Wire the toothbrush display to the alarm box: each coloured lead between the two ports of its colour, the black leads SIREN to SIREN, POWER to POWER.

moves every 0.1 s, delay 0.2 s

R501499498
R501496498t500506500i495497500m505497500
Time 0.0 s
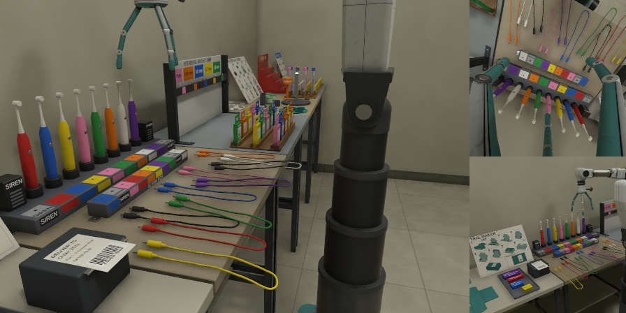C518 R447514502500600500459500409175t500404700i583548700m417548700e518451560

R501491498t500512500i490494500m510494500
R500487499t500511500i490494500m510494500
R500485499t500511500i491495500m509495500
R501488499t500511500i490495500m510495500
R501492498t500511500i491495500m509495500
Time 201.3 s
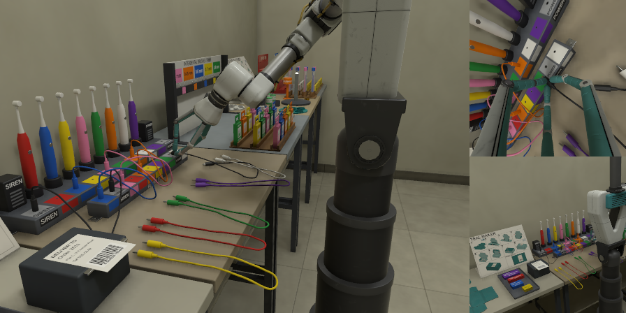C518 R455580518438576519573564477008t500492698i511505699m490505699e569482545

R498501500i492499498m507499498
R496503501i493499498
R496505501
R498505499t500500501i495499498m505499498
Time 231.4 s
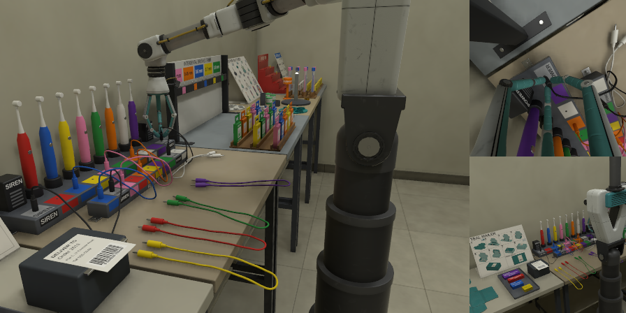C518 R433578566500600500522500402010t500488698i511506698m491505698e516478530

R501499500
R503499494e498499500
R503499494
R502499497
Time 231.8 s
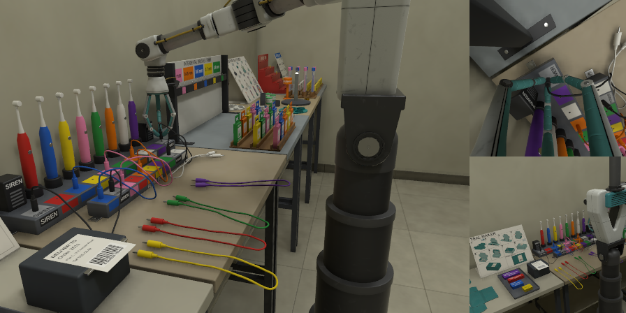C518 R433579567500600500522500403010t500488699i511506698m491505698e514479529

hold
hold
hold
Rt500504499i494498499m505497498
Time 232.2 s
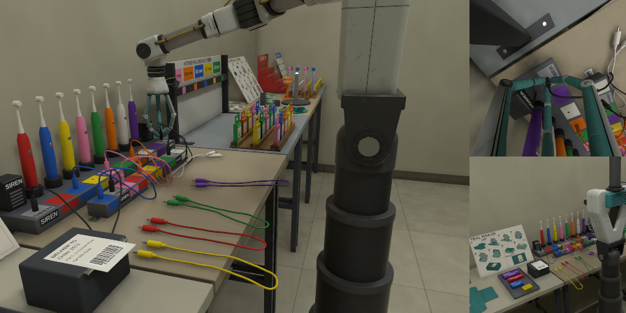C518 R433579566500600500522500403010t500488699i511506698m491505698e514478530

Rt500508497i488494496m511494496
R502500497t500512495i483491493m517491493
R502502496i483491493
R503503498
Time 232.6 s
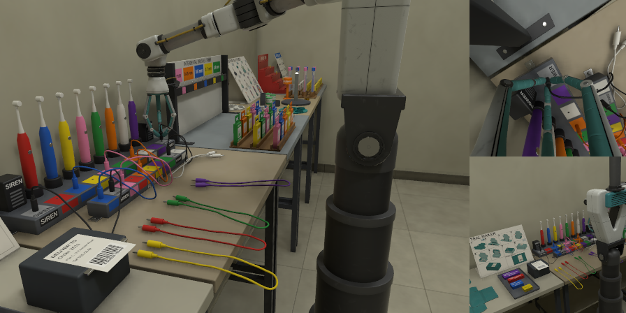C518 R433579566500600500522500403008t500490698i510506698m492505698e514478530

R504503500t500512496i481489492m519489492
R502503502t500514495i478487490m521488490
R500503502
R498503499
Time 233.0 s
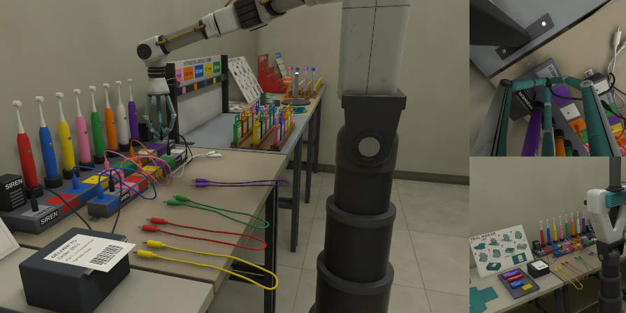C518 R433579566499600500522500403007t500491697i509506698m492505698e515478530

R499503497
R501504497
R503504498
hold
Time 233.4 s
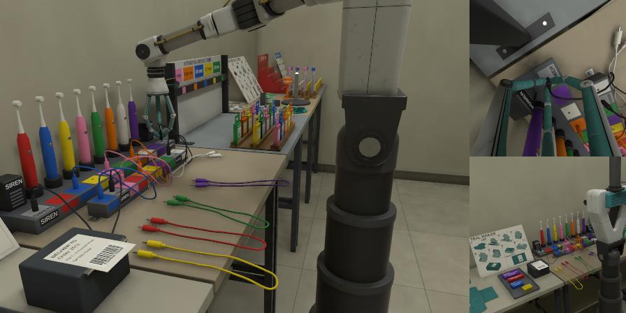C518 R433579566500600500522500402007t500491697i509506698m492505698e513479529

hold
R502502499
R502501499
hold
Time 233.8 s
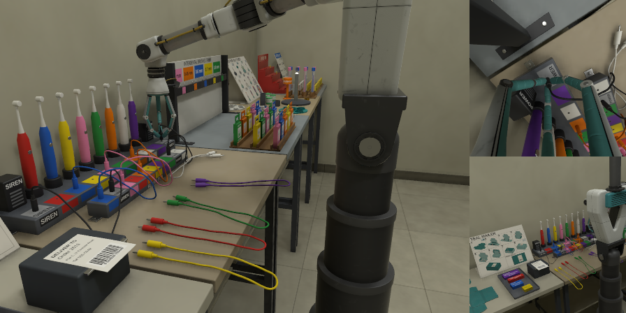C518 R433579566499600500522500402007t500491697i509506698m492505698e514479529

hold
R501499499t500514495i477486489m523488489
Rt500515494i476486488m525488488
R502501497i475486488
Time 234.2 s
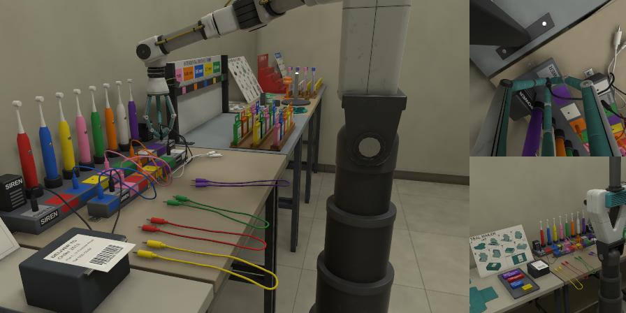C518 R433579566500600500522500403007t500491697i509506698m492505698e514479529

R503503495
R505504497
R506505500
R503505503
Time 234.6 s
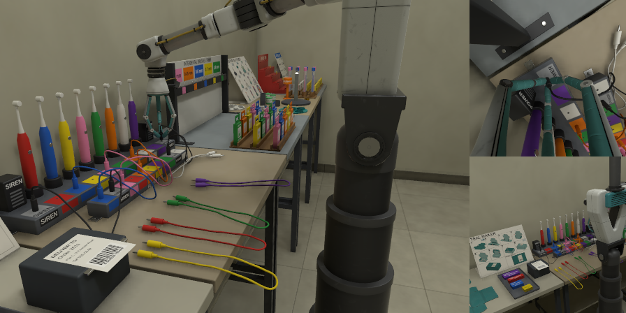C518 R433580566499600500522500402007t500491697i509506698m492505698e515479530

R500505503
R497505500
R497505497
R500505496
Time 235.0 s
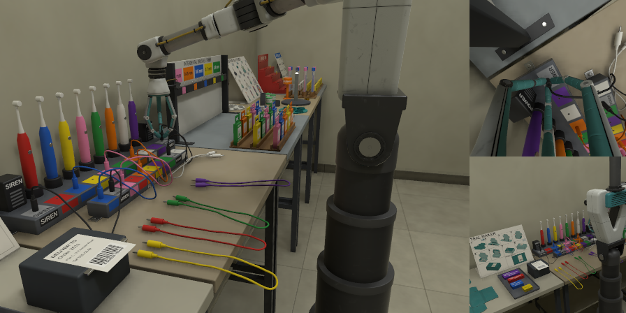C518 R433580567499600500522500402007t500491697i510506698m493505697e514479529

R503506497
R504506499
R504505499
R503503499
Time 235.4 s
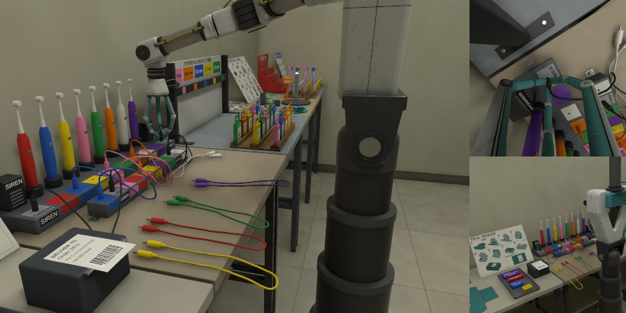C518 R433580566499600500522500402007t500491697i510506698m493505697e514480529

R502501499
hold
R502501499
hold
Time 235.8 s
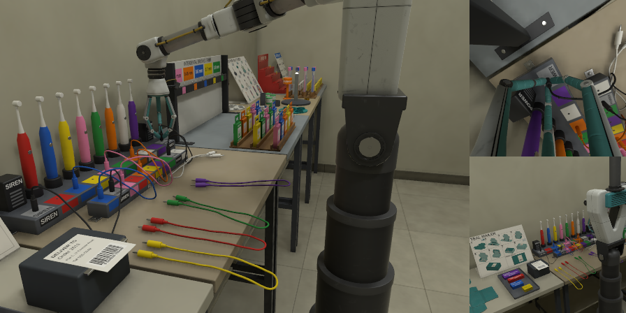C518 R433580566500600500522500403007t500491697i510506698m493505697e514479529

hold
R502500499t500507498i486493495m513493495
R502499499t500499500i500500501m500500501
Ri501500500m499500500
R501499499t500499500
hold
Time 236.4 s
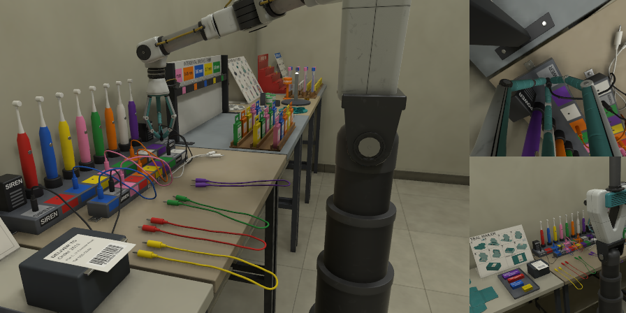C518 R433580566500600500522500403011t500489697i511507699m491506698e514479529

R501497498
R502491498
R502486498
R501483498t500501499
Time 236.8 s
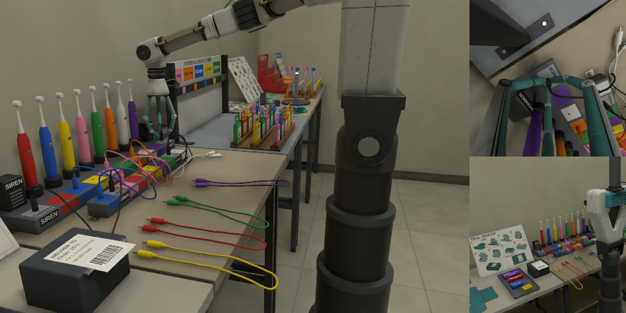C518 R433580566500600500522500403011t500489697i512507698m491506698e514479529

R501484498i498500499
Rm502500499
Rt500500501i500501500m499501500
Rt500499502i501500501m497501501
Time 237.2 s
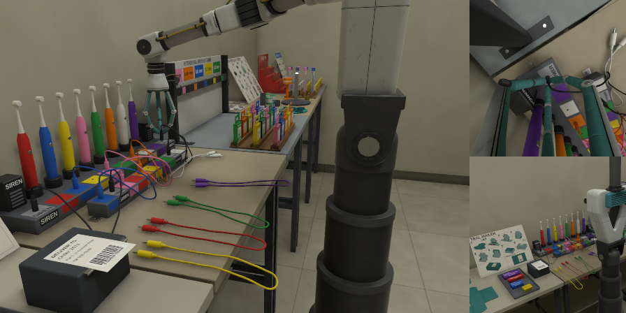C518 R433575566500600500522500403009t500490696i510507698m492506697e516477531

Rt500495503i502500502m498500502
Rt500500502i499498502m500499502
Rt500503501i497498501m502498501
R501498498t500505500i495497500m504498500
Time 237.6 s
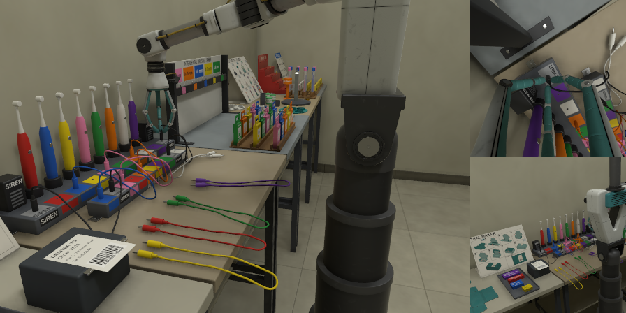C518 R433575566500600500522500403014t500487699i512507700m490506699e516477531

Rt500505500i495497500m504497500
Rt500505500i495497500m504498500
Rt500505500i499500499m500501500
Rt500503498i493496497m506497497
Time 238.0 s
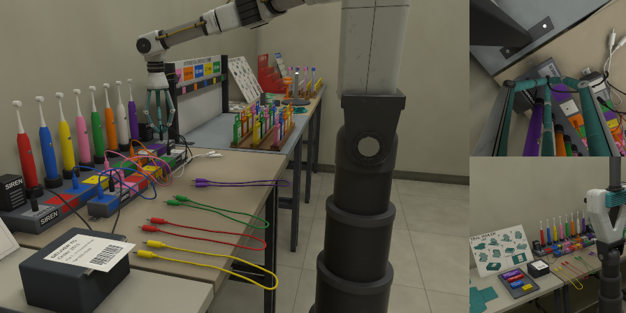C518 R433575566500600500522500403004t500493700i508504701m492504700e516477531

Rt500506497i488493495m512493495
Rt500509496i483490493m516490493
Rt500511496
Rm515492494
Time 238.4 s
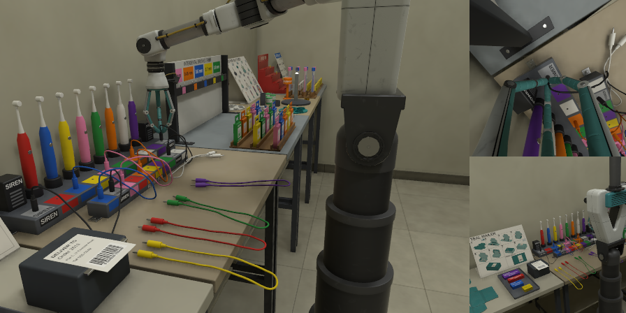C518 R433575566500600500522500403001t500494699i507503700m493503699e516477531

hold
R502501498
R502504498
R502509498
R503513498e492507494
R503515499e492507494
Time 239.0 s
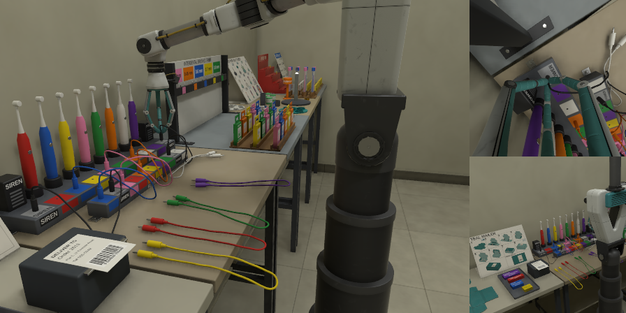C518 R433575566499600500522500402001t500495699i507504699m493503699e516477531

R502515499
R502516499
R503517500
hold
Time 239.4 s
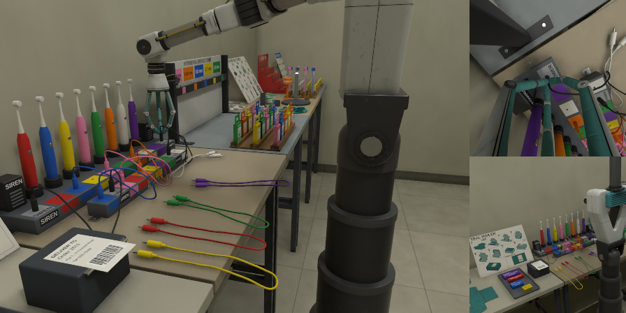C518 R433577566499600500522501402001t500495699i507503699m493502699e514477530

R503513498
R502510498
R502506498
R502504498
